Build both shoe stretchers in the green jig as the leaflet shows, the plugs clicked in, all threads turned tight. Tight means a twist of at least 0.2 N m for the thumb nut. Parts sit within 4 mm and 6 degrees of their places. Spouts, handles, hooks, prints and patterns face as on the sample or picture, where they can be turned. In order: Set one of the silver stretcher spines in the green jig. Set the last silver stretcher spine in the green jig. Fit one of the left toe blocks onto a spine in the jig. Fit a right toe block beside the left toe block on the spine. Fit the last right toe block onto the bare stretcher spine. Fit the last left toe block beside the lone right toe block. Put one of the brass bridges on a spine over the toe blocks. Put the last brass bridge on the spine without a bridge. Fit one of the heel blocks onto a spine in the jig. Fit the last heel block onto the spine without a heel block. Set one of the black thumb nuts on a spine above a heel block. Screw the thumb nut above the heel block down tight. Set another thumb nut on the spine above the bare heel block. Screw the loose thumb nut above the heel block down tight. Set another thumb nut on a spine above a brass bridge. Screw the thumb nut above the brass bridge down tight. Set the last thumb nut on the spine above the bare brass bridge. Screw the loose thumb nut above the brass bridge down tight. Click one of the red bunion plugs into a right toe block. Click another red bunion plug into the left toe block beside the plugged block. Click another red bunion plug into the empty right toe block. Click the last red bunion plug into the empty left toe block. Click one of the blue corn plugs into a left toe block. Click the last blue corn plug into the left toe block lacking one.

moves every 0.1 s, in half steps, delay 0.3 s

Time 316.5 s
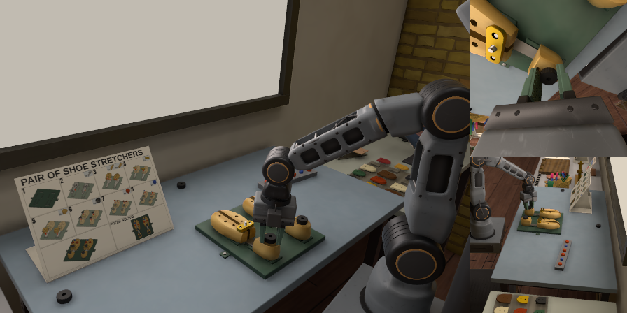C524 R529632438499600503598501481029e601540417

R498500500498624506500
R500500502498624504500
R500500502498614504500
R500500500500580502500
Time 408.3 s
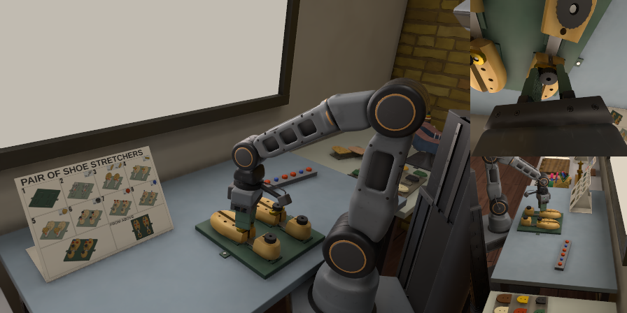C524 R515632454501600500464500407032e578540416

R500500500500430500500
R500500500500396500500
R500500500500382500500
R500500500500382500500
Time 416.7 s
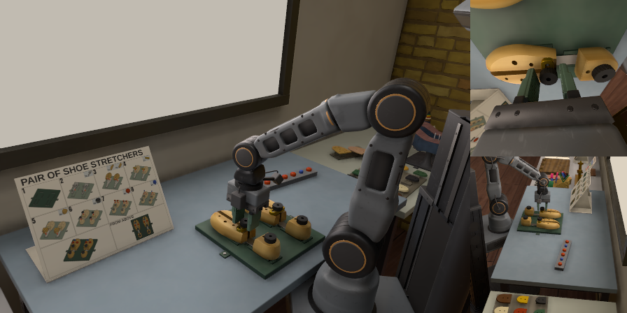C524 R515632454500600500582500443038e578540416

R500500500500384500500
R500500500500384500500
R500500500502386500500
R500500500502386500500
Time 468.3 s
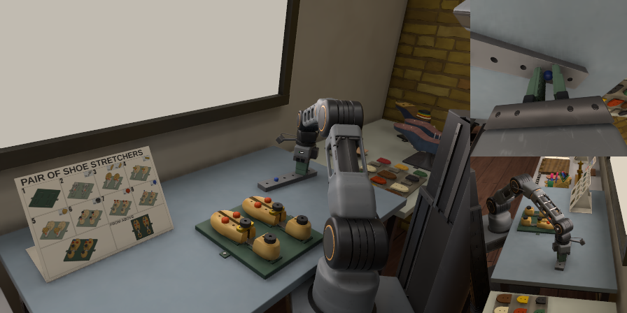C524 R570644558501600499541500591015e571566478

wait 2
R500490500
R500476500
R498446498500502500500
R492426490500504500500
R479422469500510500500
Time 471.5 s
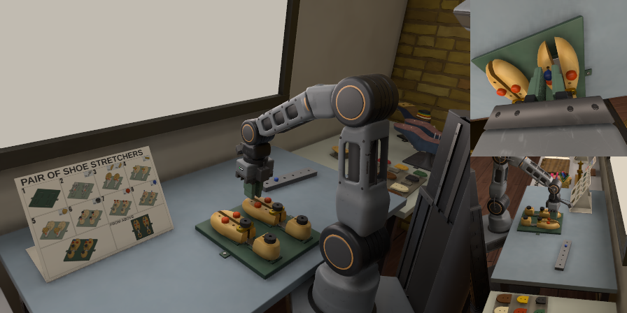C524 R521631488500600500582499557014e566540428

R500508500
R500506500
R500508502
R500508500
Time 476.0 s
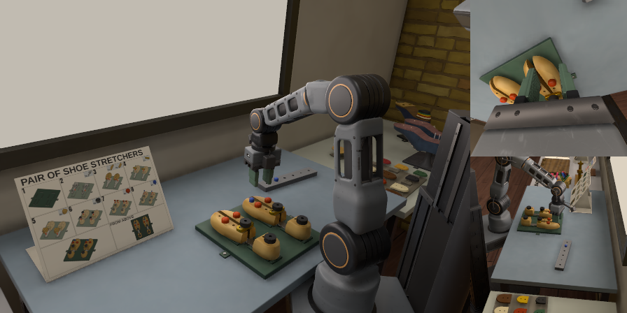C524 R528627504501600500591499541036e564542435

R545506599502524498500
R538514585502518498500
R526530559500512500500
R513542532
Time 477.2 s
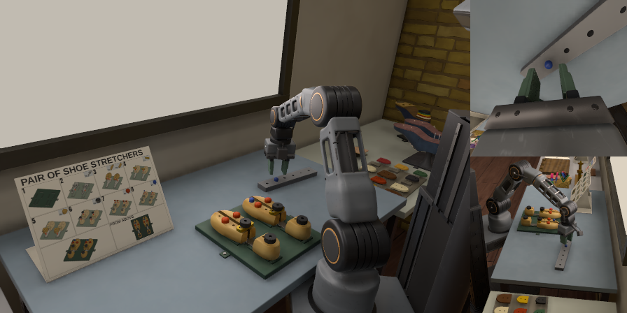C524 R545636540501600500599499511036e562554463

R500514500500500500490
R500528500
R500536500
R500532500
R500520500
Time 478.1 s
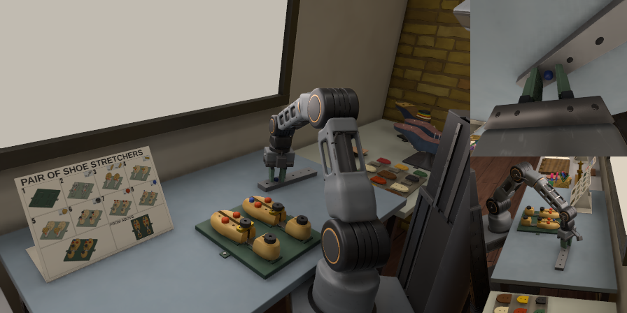C524 R545643540501600500599499511026e562556465

hold
R500500500500500500500
hold
hold
hold
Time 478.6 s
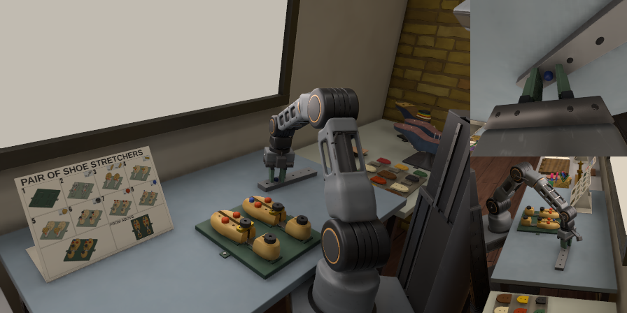C524 R545644540501600500599499510023e562556465

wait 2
R498490500
R498474498
R496446496
R494426490
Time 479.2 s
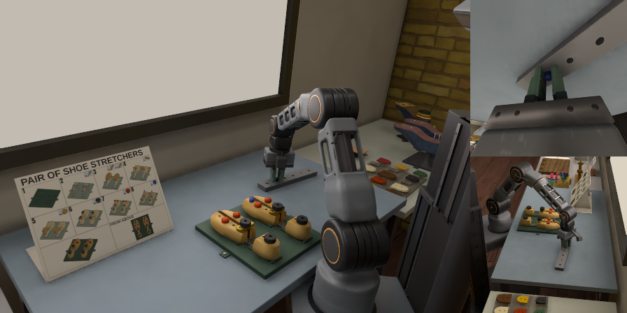C524 R545644540501600500599499511014e562556465

R481424469500496500500
R465436445500494500500
R448464421498492500500
R440486406498490500500
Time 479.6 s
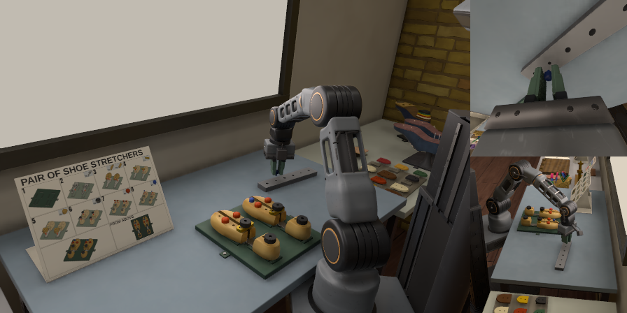C524 R544634539501600500599499511014e562553462

R435498398498486500500
R433500394500484500500
R433500396500484500500
R433500394500482500500
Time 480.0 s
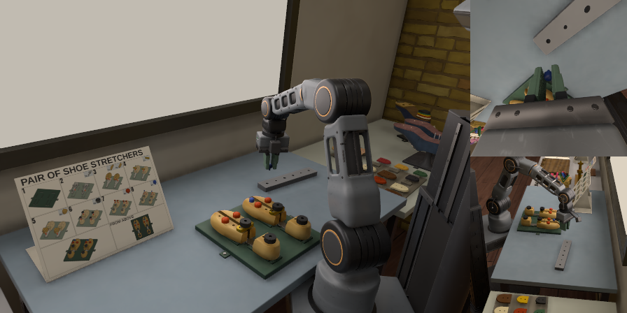C524 R535625524501600500599499516014e562546449

R433500396498480502500
R433502396498476502500
R433502396498476500500
R433502396500474500500
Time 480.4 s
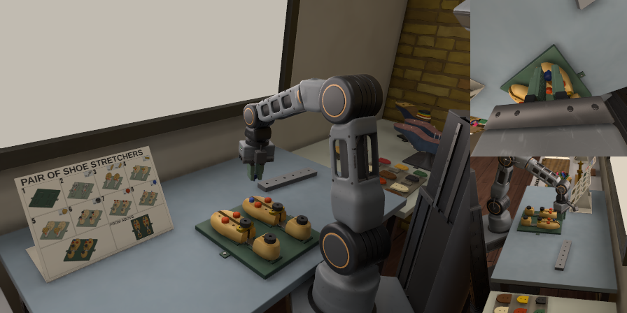C524 R521625503501600501596499528014e562542436

R435500400500474500500
R442504410498476502500
R458514437498484502500
R475526463498490500500
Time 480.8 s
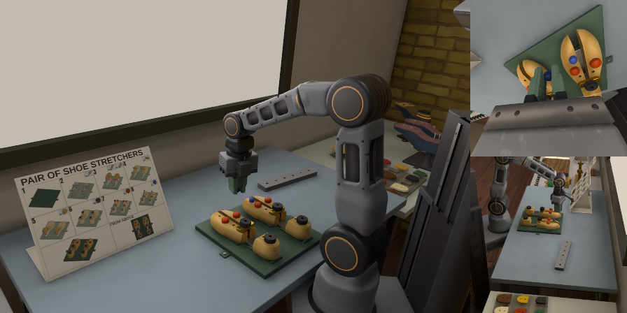C524 R507625481501600501590499544014e564541427

R488528484
R496522494
R498512500
R500506500
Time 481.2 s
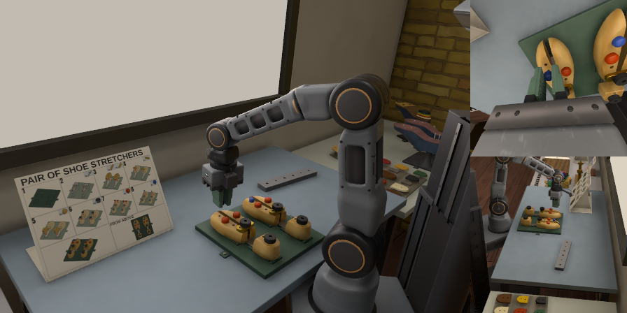C524 R498627468501600501584499555014e563541425

hold
R500500500
hold
hold
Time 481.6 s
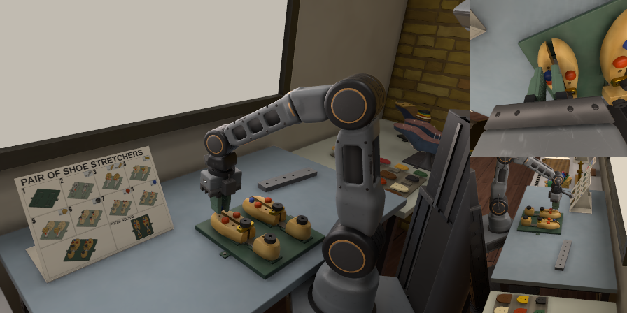C524 R498631467501600500583499555014e561541426

hold
R500504500
R500510500
R500510500
R500506500
R500506500
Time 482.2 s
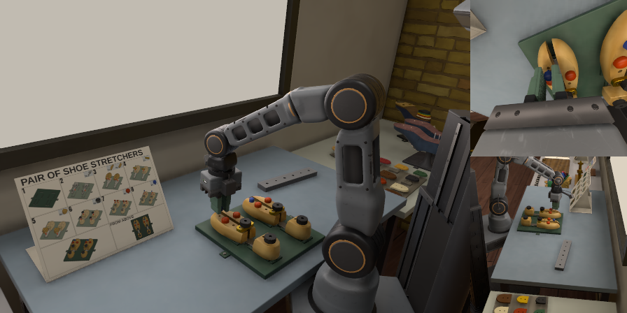C524 R498631467501600500583499555014e561541426

R500508500
R500508500
R500508500
hold
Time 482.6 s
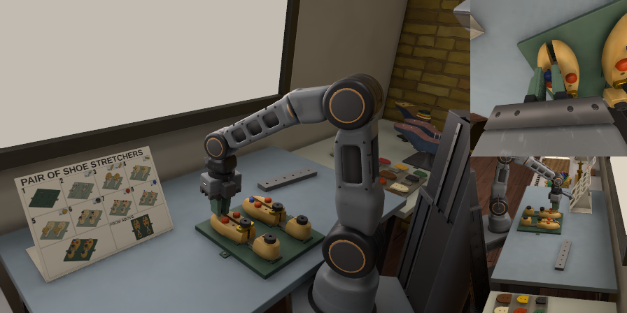C524 R498633467501600500583499555014e560541427

hold
R500502502
hold
hold
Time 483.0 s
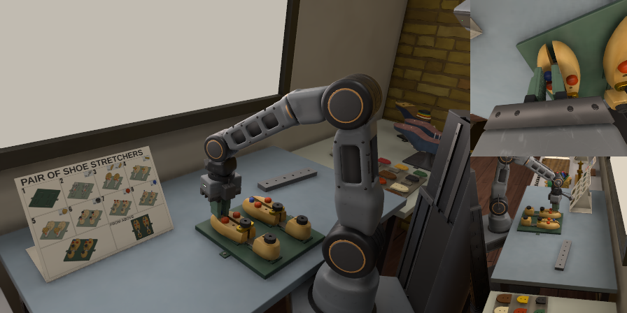C524 R498634467501600500583499555014e560541427

R500508500
R500514500
R500520500
R500524500500500500500
R500524500
R500528500
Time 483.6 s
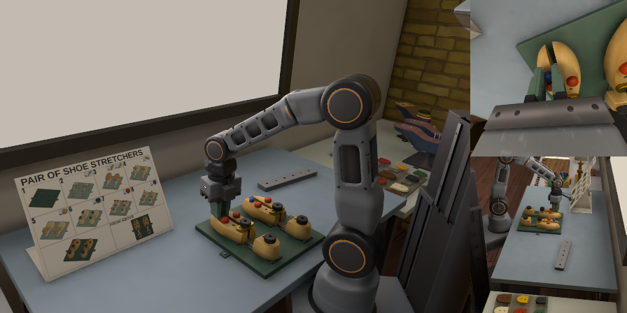C524 R498635467501600500583499555014e559541427

R500530500
hold
R500522500
R500512500
R500506500
R500500500
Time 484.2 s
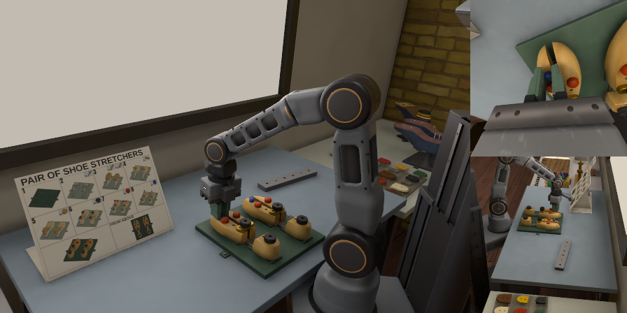C524 R498635467501600501583499555014e559541428

hold
hold
R500500500500500500510
hold
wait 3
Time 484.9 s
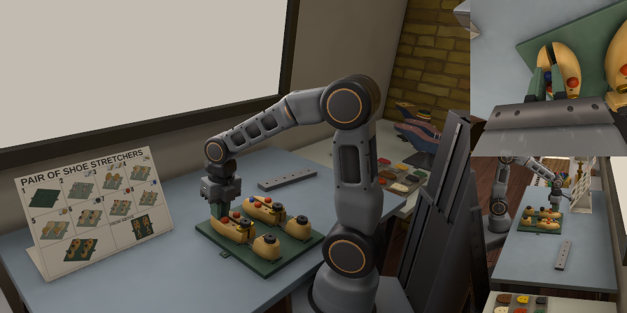C524 R498635467501600500583499555014e559541427

hold
hold
hold
R500490500
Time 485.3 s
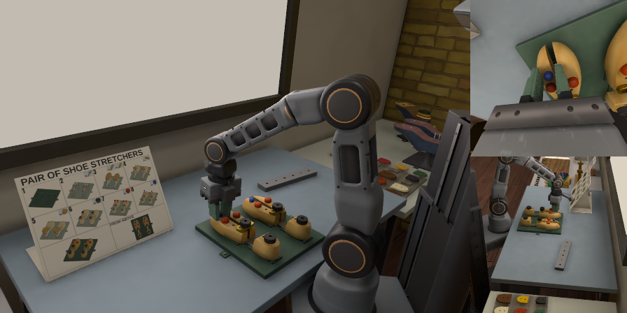C524 R498635467501600500583499555024e559541427

R500476500500500500540
R504448498500500500540
R510424492500500500540
R529410481500500500540
R543412473500500500540
R541438475500500500540
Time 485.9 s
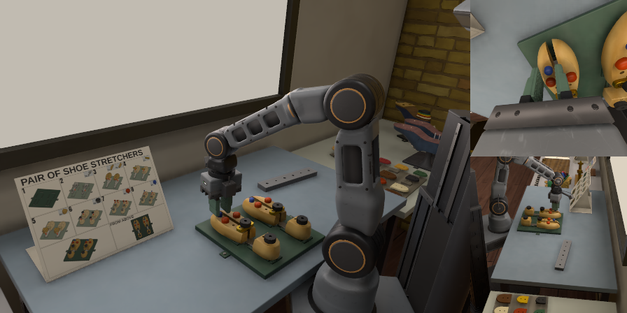C524 R498630467501600500583499555024e562541426

R526468485500500500540
R512488492498500498540
R506494496498500498535
hold
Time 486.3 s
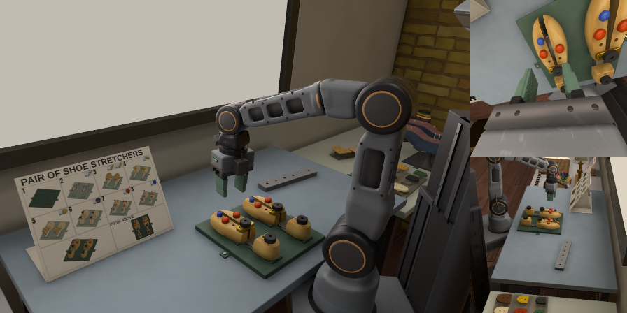C524 R505613462500600501583500555050e574540418

hold
hold
hold
hold
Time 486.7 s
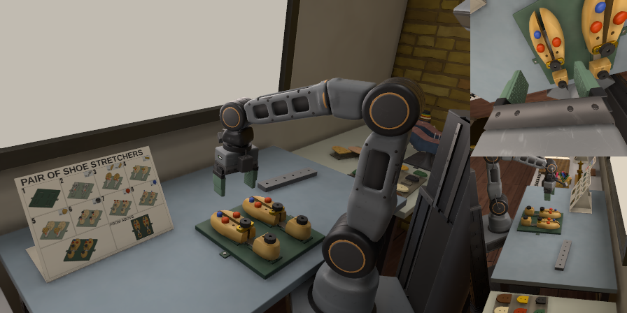C524 R507611461501600500583499555086e576540417

hold
hold
hold
hold
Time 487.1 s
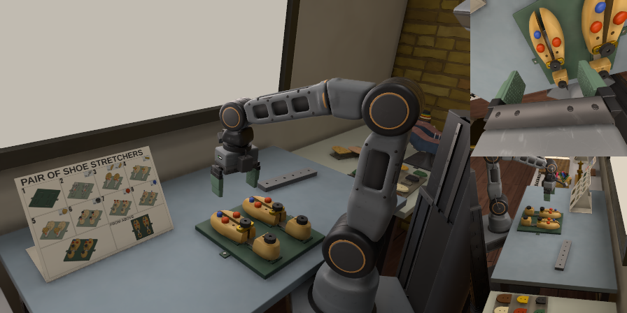C524 R507611461501600500583499555094e576540417

hold
hold
hold
hold
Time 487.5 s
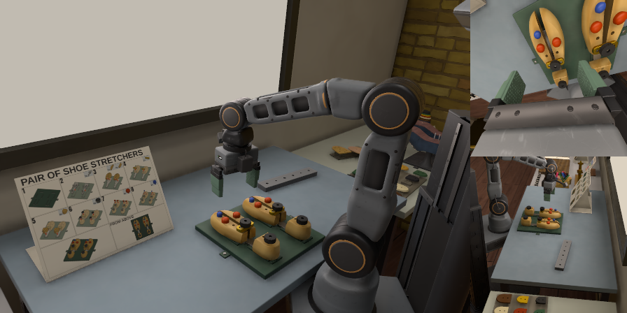C524 R507611461501600500583499555094e576540417

done
